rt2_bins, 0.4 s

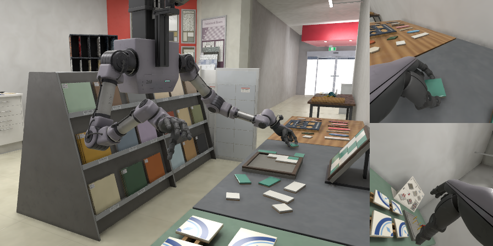R 546 -353 224, 56 -56 -61, 69 -8 72, 96, tips 15 -12 123, 26 105 124, 5 106 125, -16 106 122, -40 102 103. L 483 700 26, 54 -17 -82, -19 -98 8, 27, tips 14 -16 124, 23 -74 125, 5 -44 70, -11 -40 62, -27 -38 57. Base. Camera 1179 -1015 467, -66 73 -18, 74 67 1

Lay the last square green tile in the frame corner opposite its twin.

0 128 128 128 128 128 128 0 128 128 128 128 128 128 128 128 128 128 128 128 128 128 128 133 66 158 123 129 96 221 128 128 128 128 128 128 128 128 125 128 128 125 128 128 125 128 128 128
